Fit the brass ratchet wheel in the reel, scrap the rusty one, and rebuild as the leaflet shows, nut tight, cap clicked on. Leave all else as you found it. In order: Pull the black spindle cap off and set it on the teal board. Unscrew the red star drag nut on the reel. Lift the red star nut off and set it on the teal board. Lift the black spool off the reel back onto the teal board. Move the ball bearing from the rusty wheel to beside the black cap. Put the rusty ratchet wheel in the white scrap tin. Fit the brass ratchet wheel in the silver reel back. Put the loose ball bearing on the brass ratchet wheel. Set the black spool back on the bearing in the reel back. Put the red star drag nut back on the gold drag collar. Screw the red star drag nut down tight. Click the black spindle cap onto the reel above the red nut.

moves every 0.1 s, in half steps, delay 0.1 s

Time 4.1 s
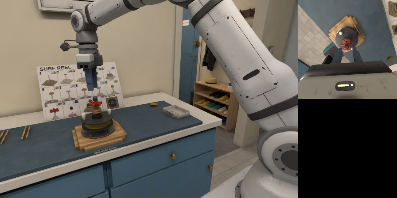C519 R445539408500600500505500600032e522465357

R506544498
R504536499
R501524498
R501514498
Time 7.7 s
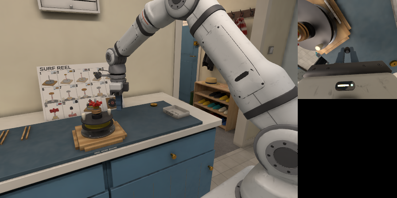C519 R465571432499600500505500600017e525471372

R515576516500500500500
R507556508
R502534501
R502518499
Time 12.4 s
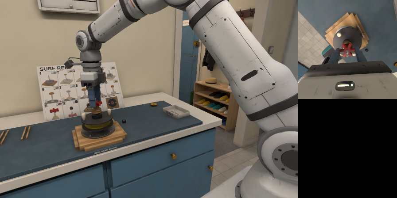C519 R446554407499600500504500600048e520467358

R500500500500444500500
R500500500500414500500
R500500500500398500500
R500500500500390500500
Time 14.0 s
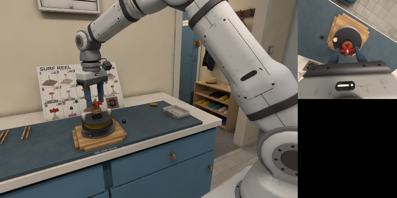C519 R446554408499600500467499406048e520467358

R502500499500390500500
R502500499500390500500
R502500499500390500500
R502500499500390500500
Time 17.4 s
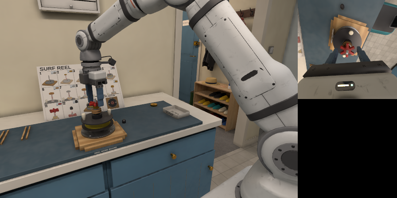C519 R446553408499600500560500420060e520467358

R500500500500614500500
R500498500500614500500
R500500500500614500500
R502500499500614500500
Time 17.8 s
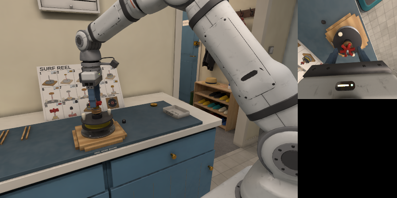C519 R446553408499600500494500400060e520467358

R502500499500614500500
R500498500500614500500
R500500500500614500500
R500500500500614500500
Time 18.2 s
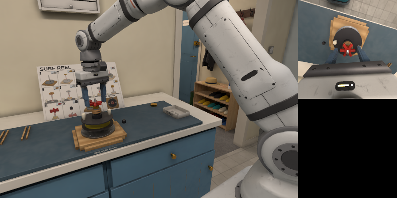C519 R446553408499600500418500443060e520467358

R500500500500614500500
R500498500500614500500
R500500500500614500500
R500500500500614500500
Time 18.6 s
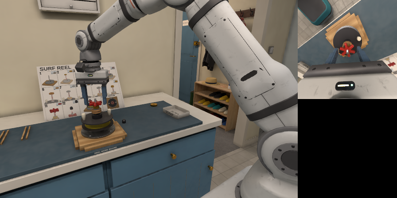C519 R446553408500600500402500519060e520467358

R500500500500614500500
R500500500501614502500
R500498500501614502500
R501498498500602500500
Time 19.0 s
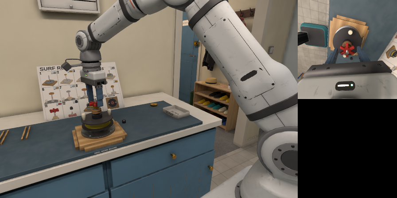C519 R446553408499600500445499583060e521467358

R501500498500580500500
R500500500500552500500
R500498500500524500500
hold
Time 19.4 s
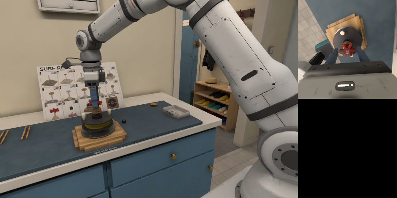C519 R446553408499600500482500598060e521467358

hold
R500500500500500500460
R500500500500500500460
R500500500500500500460
R500500500500500500460
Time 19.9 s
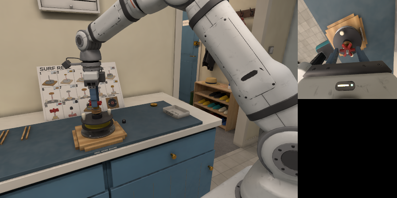C519 R446553408499600500483500598050e520467358

R500500500500500500490
R500500500500500500490
R500500500500484500490
R500500500500458500500
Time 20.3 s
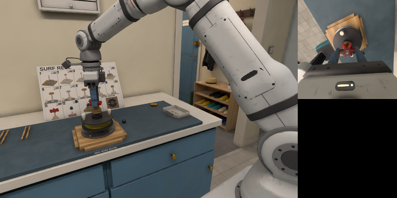C519 R446553408499600500483500598049e520467358

R500500500500428500500
R500500500500404500500
R500500500500392500500
R502500499500388500500
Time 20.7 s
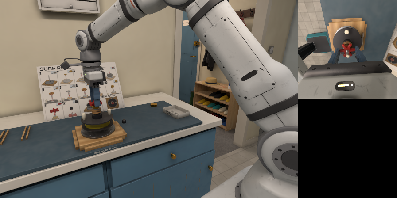C519 R446553408499600500434500575048e520467358

R502500499500386500500
R502500499500386500500
R502500499500386500500
R502500499500386500500
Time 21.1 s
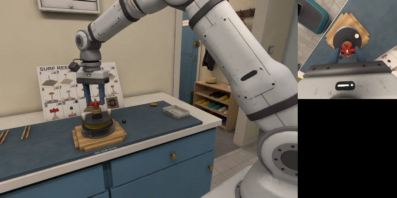C519 R446553408499600500400499506048e520467358

R502500499500384500500
R502500499500386500500
R502500499500386500500
R502500499500386500500
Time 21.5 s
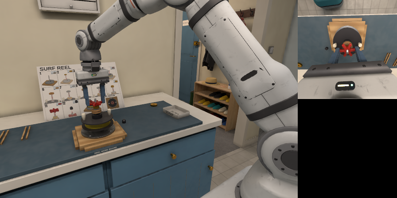C519 R446553408499600500426499433048e520467358

R502500499500386500500
R502500499500386500500
R502500499500386500500
R502500499500386500500
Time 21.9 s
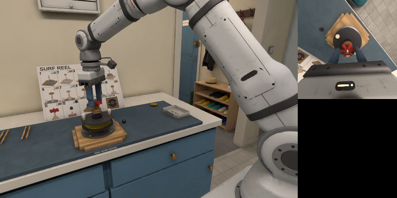C519 R446553408499600500497500400048e520467358

R502500499500386500500
R502500499500384500500
R502500499500384500500
R502500499500386500500
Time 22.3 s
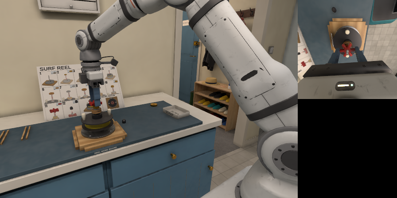C519 R446553407499600500570501428048e521467358

R502500499500386500500
R502500499500386500500
R502500499500386500500
R502500499500386500500
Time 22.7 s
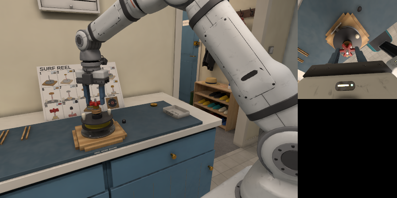C519 R446553407499600500599501490048e521467358

R502500499500398500500
R500500500500420500500
R500500500500450500500
R500500500500476500500
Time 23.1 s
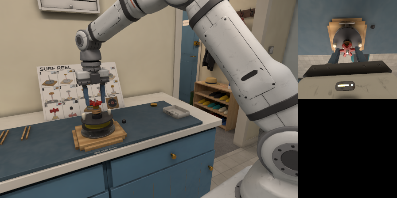C519 R446553407499600500580501560048e521467358

hold
hold
R500500500500500500512
hold
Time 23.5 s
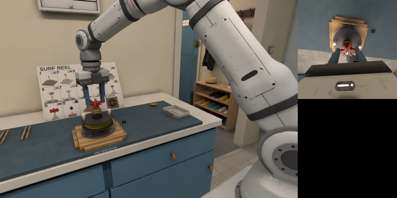C519 R446553407499600500576501565048e521467358

hold
hold
R502500499500506500500
R502500499500528500500
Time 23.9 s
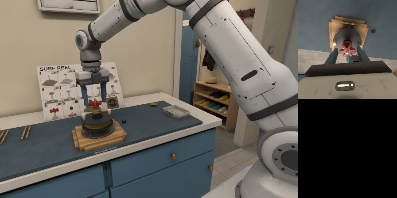C519 R446553407499600500577501564060e521467358

R500498500500556500500
R500498500500584500500
R500500500500602500500
R500500500500612500500
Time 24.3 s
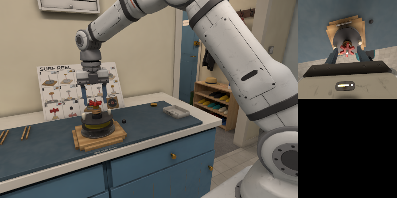C519 R446553407499600500599501517060e521467358

R500500500500614500500
R500500500500614500500
R500500500500614500500
R500498500500614500500
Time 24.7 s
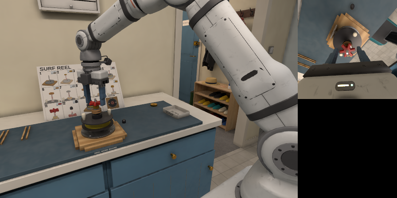C519 R446553408499600500586501449060e521467358

R500498500500614500500
R502500499500614500500
R502500499500614500500
R500500500500614500500
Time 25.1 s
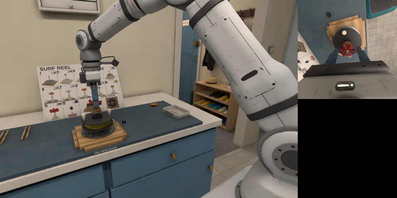C519 R446553408499600500524500403060e521467358

R500500500500614500500
R500500500500614500500
R500500500500614500500
R500498500500614500500
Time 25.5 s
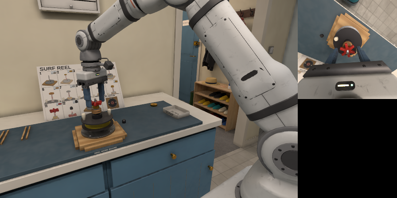C519 R446553408499600500439500421060e520467358

R499500498498614501500
R499500498500614500500
R502500499500614500500
R500498500500614500500
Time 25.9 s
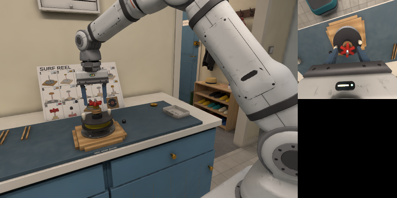C519 R446553407500600500402500479060e520467358

R500498500501614502500
R500500500500614500500
R500500500500614500500
R500500500500614500500
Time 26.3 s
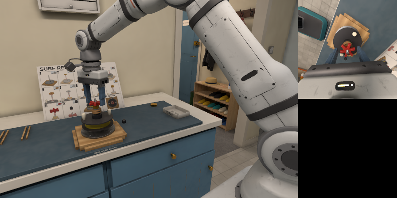C519 R446553407499600500417500555060e520467358

R500500500500612500500
R502498499500592500500
R500500500500566500500
R500500500500536500500
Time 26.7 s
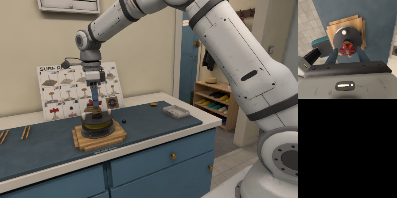C519 R446553408499600500476500597060e520467358

hold
hold
R500498500500500500460
R500498500500500500460
R500500500500500500460
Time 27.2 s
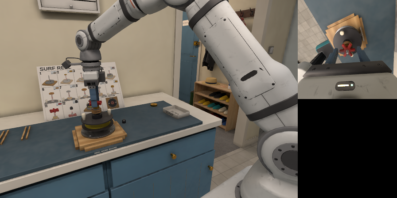C519 R446553408499600499483500598060e520467358

R502500499500500500460
R502500499500500500460
R500500500500500500490
R500500500502494499490
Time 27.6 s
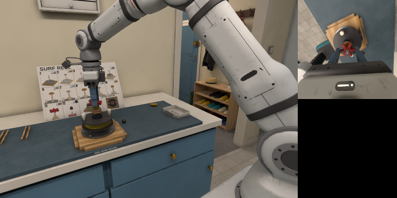C519 R446553408499600499483500598049e520467358

R500500500502472499490
R500500500500444500500
R500500500500416500500
R502500499501396502500
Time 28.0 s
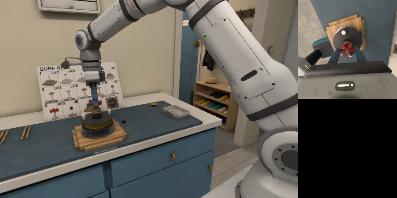C519 R446553408500600500458500591048e520467358

R502500499501388502500
R502500499500386500500
R502500499500386500500
R502500499500386500500
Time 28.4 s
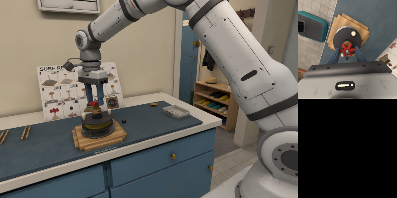C519 R446553408499600500410500544048e520467358

R502500499500386500500
R502500499500386500500
R502500499500386500500
R502500499500386500500
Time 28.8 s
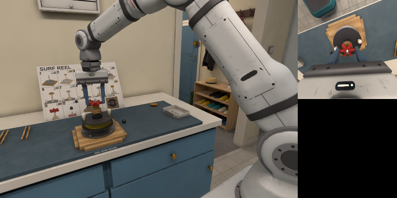C519 R446553408499600500410499457048e520467358

R502500499500386500500
R502500499500386500500
R502500499500386500500
R502500499500384500500
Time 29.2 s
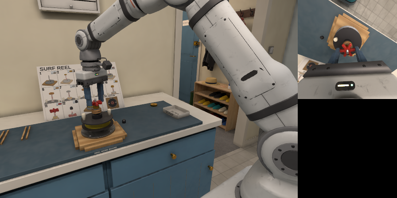C519 R446553408499600500458500409048e520467358

R502500499500384500500
R502500499500386500500
R502500499500386500500
R502500499500386500500
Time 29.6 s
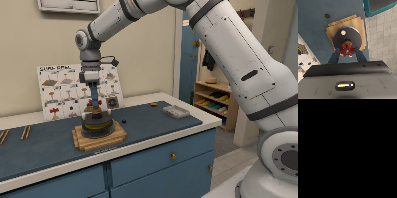C519 R446553407499600500545501411048e521466358

R502500499500386500500
R502500499499386498500
R502500499499386498500
R502500499500386500500
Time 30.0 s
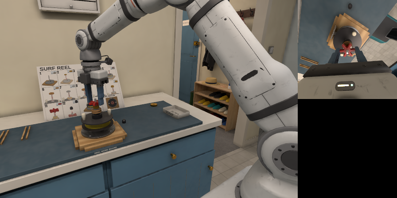C519 R446553407499600500592501461048e521467358

R502500499500386500500
R502500499499390498500
R502500499499408498500
R502500499500432500500
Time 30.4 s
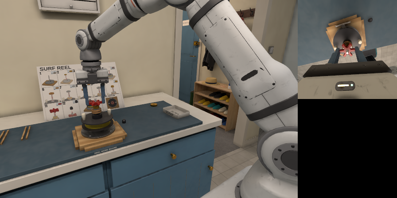C519 R446553407499600500589501545048e521467358

R502500499500464500500
hold
R500500500500498500500
hold
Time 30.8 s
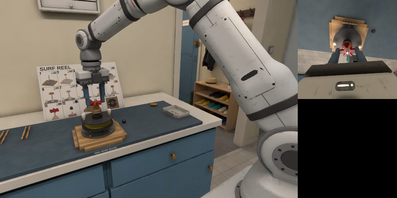C519 R446553407499600500576501564048e521466358

hold
R500500500500500500512
hold
hold
hold
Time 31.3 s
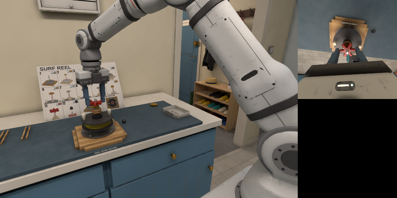C519 R446553408499600500576501565060e521467358

hold
hold
R502500499500516500500
R502500499500542500500
R500498500500572500500
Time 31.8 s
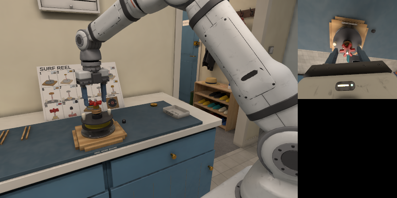C519 R446553407499600500578501562060e521467358

R500498500500594500500
R500500500500608500500
R500500500500614500500
R500500500499614498500
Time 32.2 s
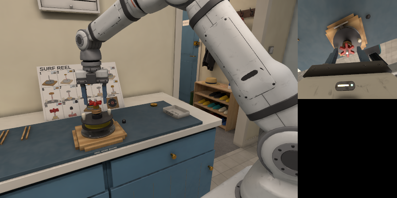C519 R446553408499600500600501496060e521466358

R500500500499614498500
R500500500500614500500
R500498500500614500500
R502498499500614500500
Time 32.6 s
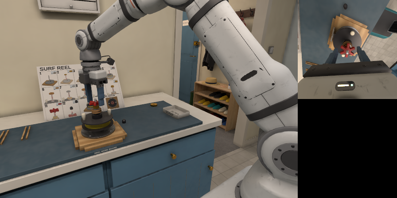C519 R446553408499600500567500426060e520467358

R500500500500614500500
R500500500500614500500
R500500500500614500500
R500500500500614500500
